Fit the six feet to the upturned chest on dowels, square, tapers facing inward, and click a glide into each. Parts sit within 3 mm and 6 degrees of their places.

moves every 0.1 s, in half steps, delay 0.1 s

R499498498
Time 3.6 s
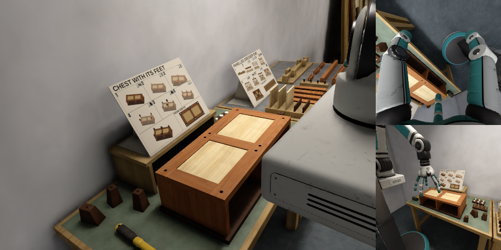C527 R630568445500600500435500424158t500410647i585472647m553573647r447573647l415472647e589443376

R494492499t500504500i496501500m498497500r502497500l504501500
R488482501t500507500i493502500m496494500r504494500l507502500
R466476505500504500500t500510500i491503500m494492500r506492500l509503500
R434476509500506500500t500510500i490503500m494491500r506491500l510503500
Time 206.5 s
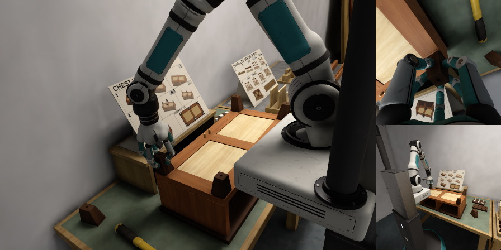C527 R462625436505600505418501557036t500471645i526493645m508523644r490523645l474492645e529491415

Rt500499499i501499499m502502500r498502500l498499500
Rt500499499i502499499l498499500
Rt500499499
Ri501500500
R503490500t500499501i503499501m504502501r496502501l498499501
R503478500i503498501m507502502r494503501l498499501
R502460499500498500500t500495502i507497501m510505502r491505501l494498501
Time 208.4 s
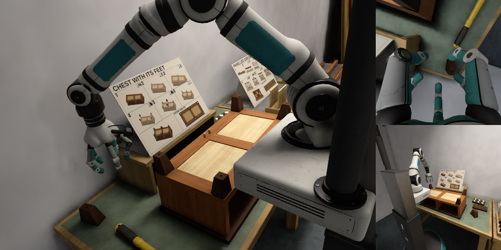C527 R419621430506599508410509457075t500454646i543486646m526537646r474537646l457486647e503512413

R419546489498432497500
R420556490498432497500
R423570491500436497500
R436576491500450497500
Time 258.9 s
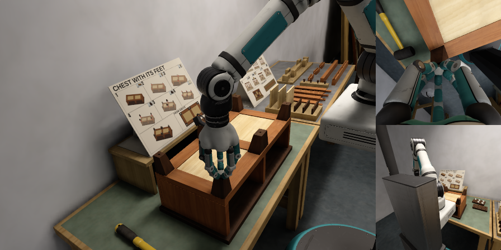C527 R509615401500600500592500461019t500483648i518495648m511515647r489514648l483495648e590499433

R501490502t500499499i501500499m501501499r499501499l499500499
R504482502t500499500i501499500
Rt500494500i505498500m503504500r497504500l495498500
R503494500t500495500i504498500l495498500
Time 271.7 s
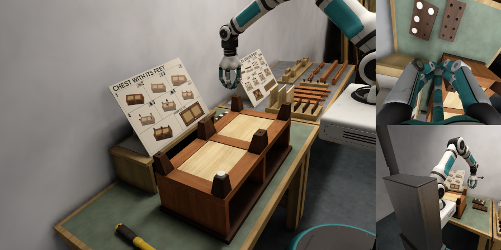C527 R540610561500600501528501404019t500482646i517495647m510514647r490514646l483494647e602501494

R511454382499482498500
R511462379499482498500
R511466379497482500500
R513470378497482500500
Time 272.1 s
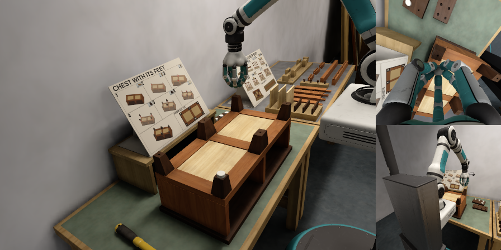C527 R542601532500600501543501410019t500483646i517495647m510514647r489514647l483494647e611489478

R513472378499480498500
R513474378500482500500
R513476378498482501500
R514476376497482500500
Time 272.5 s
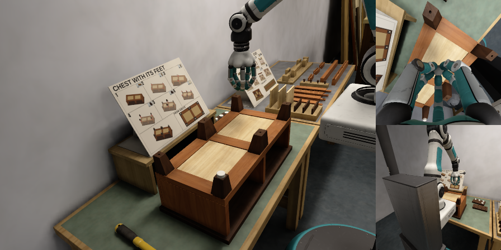C527 R544596508500600501554501416019t500483646i517495647m510514647r489514647l483494647e622483464

R511478376497484500500
R511484376497486500500
R513490375499486498500
R513498375499488498500
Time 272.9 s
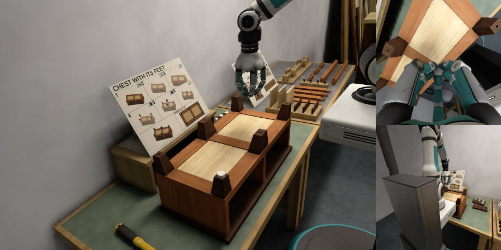C527 R547593477500600502564501423019t500483646i517496647m510514647r489514647l483494647e633481455

R512508380497490500500
R510526400497492500500
R506540425498494501500
R503546458
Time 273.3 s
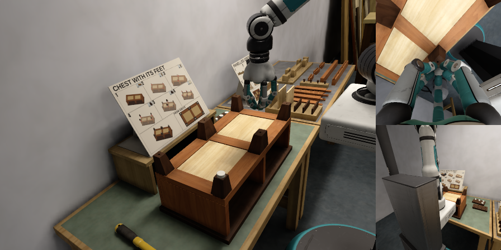C527 R549598458500600501568501427019t500483646i517496647m510514647r489514647l483494647e635480453

R502544483
R502534496
R502522499
R503512500
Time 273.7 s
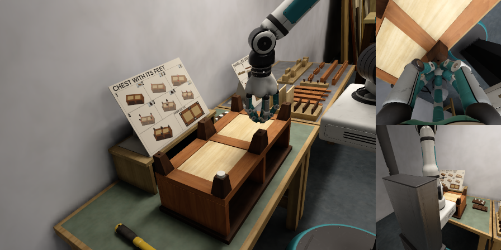C527 R549606456500600501568500427019t500483646i517496647m510514647r489514647l483494647e630481453

R501508502
hold
hold
hold
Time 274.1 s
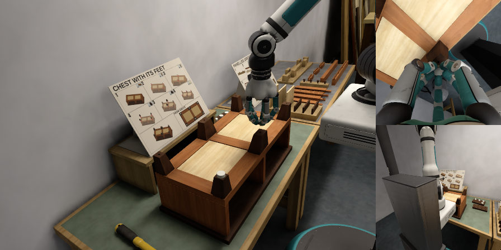C527 R549607456500600501568500427019t500483646i517496647m510514647r489514647l483494647e629481453

hold
hold
hold
R502498503
hold
hold
R503500500
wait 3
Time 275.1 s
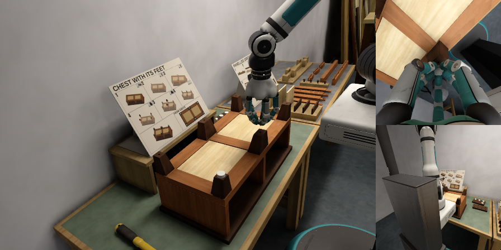C527 R549607456500600501568500427019t500483646i517496647m510514647r489514647l483494647e629481453

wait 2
R503508500
R503518500
R503524500
R503524500
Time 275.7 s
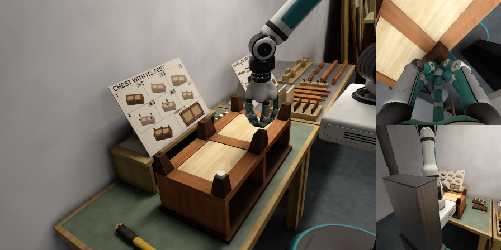C527 R549611456500600501568500427019t500483646i517496647m510514647r489514647l483494647e626481453

R501516502
R502510503
R504508502
R503506500
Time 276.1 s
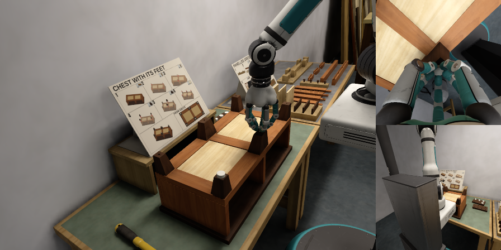C527 R549614456500600501568500427019t500483646i517496647m510514647r489514647l483494647e624482453

R503504500
R503504500r503495498l505503498
hold
hold
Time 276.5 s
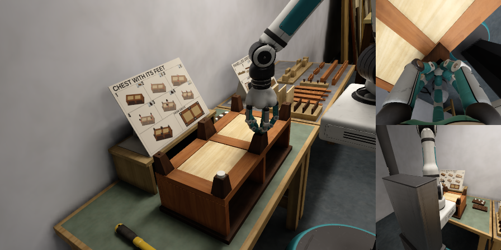C527 R549615456500600501568500427019t500483646i517496647m510514647r489514647l483495647e623482453

hold
R501500502t500502500i498501499m498497499r502497499l503501499
R501504502t500501500i499500500m500499500r500500499l500500499
Rt500499500i501500500m500501500r500501500l499500500
R503498500m500501500r499501500
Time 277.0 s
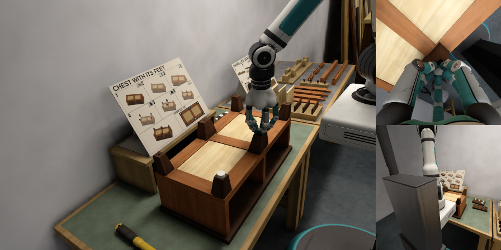C527 R549615456500600501568500427020t500482647i517495648m511514647r489515647l482494647e623482453

R503490500t500498500i501500500m501501500l499500500
R503482500t500498500i502499500r499501500l499500500
R501484502t500496500i504499500m503503500r498503500l496499500
Ri504498500
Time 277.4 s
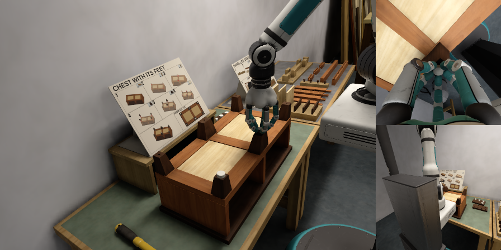C527 R549613456500600501568500427023t500480647i518495648m512515647r488516647l481494647e625482453

hold
Ri502499499m501502499r499501499l499499499
Rt500502500i496501499m498498499r502497499l504501499
R503498500t500505500i494502499m496495499r504495499l506502499
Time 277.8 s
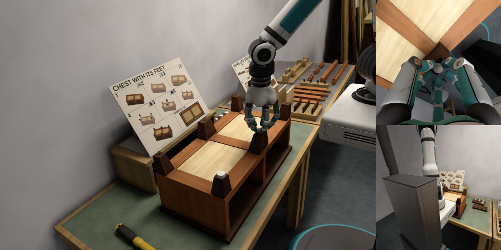C527 R549613456500600501568500427027t500478647i520494647m513517646r487517647l480493647e625482453

R503496500t500505500i495501500m497496500r503496500
Rt500505500i495501500m497496500r503496500l505501500
Rt500505500i495501500m497496500r503496500l505501500
R501502502t500502500i499500500m499499500r501499500l501500500
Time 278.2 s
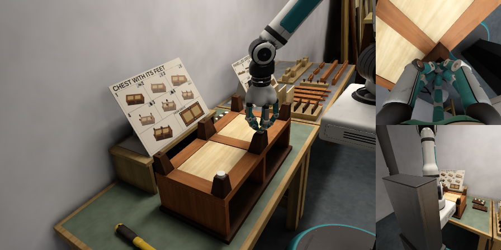C527 R549613456500600501568500427015t500485647i515495647m509512647r491512647l486495647e625482453

R503504500t500508496i489503494m493491494r507491494l510503494
R503506500t500502500i498501500m499499500r501499500l501501500
R503508500t500504499i495502498m497496498r503496498l505502498
R501514502t500503499i495502498m497496498r503496498l505502498
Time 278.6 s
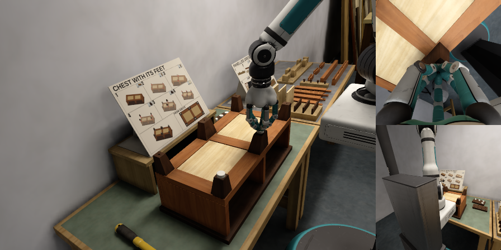C527 R549614456500600501568501427008t500488646i511497645m507510645r493509645l489496645e624482453

R503524500t500502499i497501499m498498499r501498499l502501499
R503530500t500499501i501499502m501501502r499501502l498500502
R501534502i502500502r499502502
R501536502i502500501m501502501
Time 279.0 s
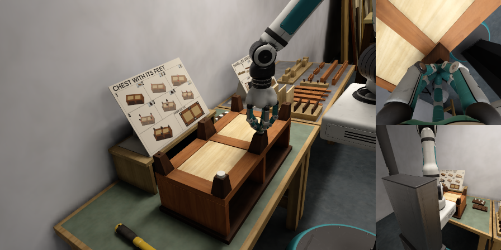C527 R549614456499600501568501427007t500487647i511496645m507510645r493509645l490496645e623482453

R501538502499500498500t500504498i497501499m498497499r502498499l503501499
Rt500507496i492503496m495494496r504494496l507502496
Rt500506497i493502497m496494497r503495497l505502497
Rt500505497m496494497l506502497
Rt500506497i491503496m495492496r505493496l507502496
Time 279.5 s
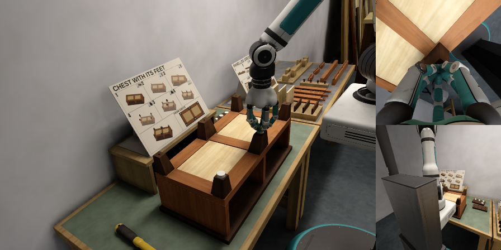C527 R549614456500600500568500427006t500489645i511496644m507510644r494508644l491497644e623482453

R500534500t500508496i489504495m494490495r506492495l509503495
R500524500i489504494m493490494
R500512500l509503495
R500502500t500502497i495502497m498495497r502497497l503501497
R502492499t500491500i507497501m505506501r495507501l492497501
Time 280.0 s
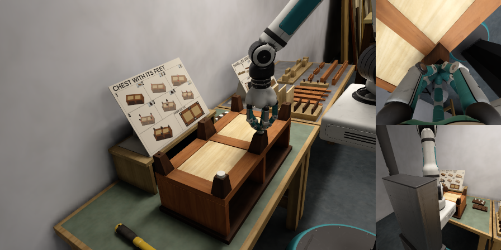C527 R549614456501600501568500427004t500490645i510497644m506509644r495508644l491497644e623482453

R501480502t500483501i516495502m509513502r490514502l484495502
R504468509498502501500m509513503r490513503l484495503
R510468533498508501500t500490501i512496502
R512472559500514500500
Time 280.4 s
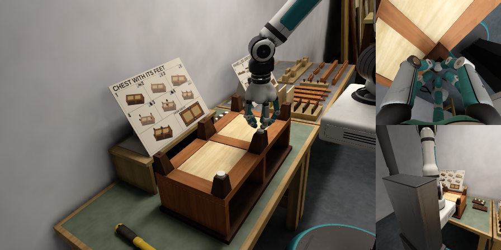C527 R550609459500600500566500425035t500474646i524492646m515521647r485520646l476492646e628481454

R518484587500522500500m501502500
R523498610500528500500i501500500
R530510620502534499500
R533516620502538499500
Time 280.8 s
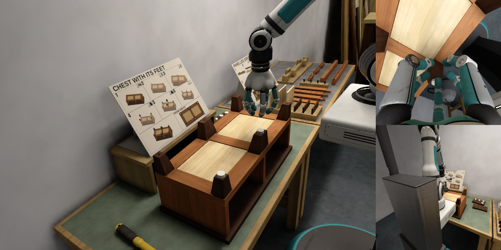C527 R555608484500600499546499411039t500473646i526492646m516522647r484522647l474491647e629481457

R533522620503540500500
R536526621503542500500
R535528619502546499500
R533528620502548499500
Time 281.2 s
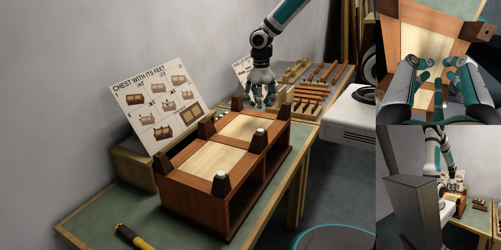C527 R561613507500600499519499402039t500473646i526492646m516523647r484522647l474491647e624483465

R530530620503550500500
R528530619503550500500
R523532620502550499500
R519532621502552499500
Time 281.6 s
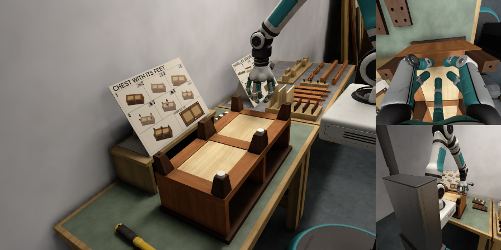C527 R567620534500600499481499402039t500473646i526492646m516523647r484522647l474491647e617488479

R512534622503552500500
R503534620503550500500
R493536620502548499500
R484538618502548499500
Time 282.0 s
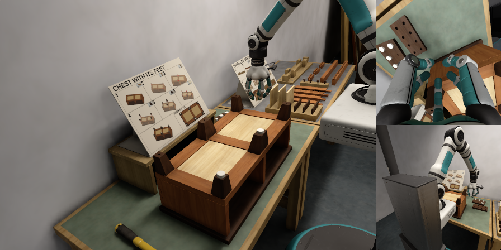C527 R567628564500600499442499418039t500473646i526492646m516523647r484522647l474491647e611498497

R472542616503546500500
R463544611503542500500
R454546605503540500500
R448550600503538500500
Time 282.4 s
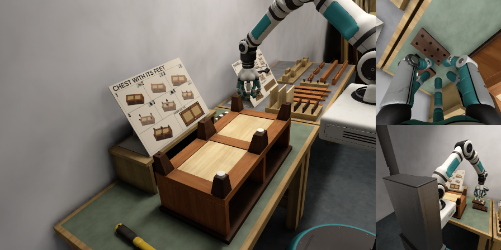C527 R558638588500600499419500441039t500473646i526492646m516523647r484522647l474491647e604517514

R447554585501532502500
R446556571501526502500
R452556556503518500500
R462558539503512500500
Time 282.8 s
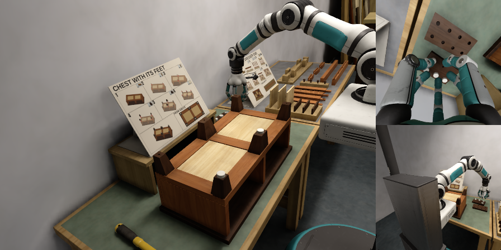C527 R548651603500600500410500456039t500473646i526492646m516523647r484522647l474491647e597541524

R477554522
R490546507501502502500
R497532500
R500522497
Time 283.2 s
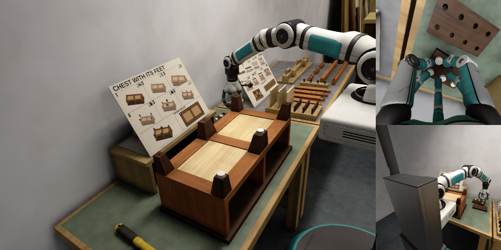C527 R546660605500600500409500458039t500473646i526492646m516523647r484522647l474491647e595554527

R500510500
hold
hold
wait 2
R502498496
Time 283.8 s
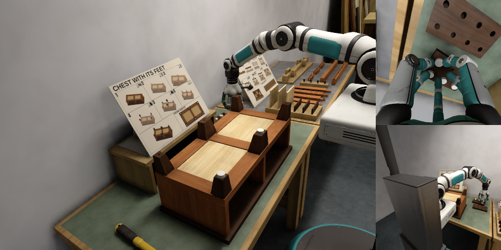C527 R545661605500600500409500457039t500473646i526492646m516523647r484522647l474491647e595555527

hold
hold
R500498497
hold
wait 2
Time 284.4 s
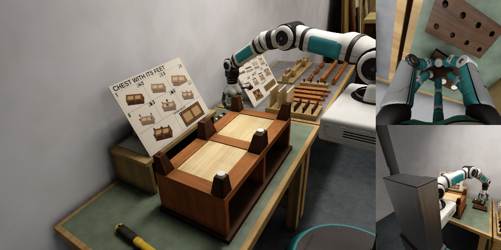C527 R545661605500600500409500457039t500473646i526492646m516523647r484522647l474491647e595554527

R500512497
R500528497
R500536497
R502534499t500501500i499500500m499498500r501498500l502501500
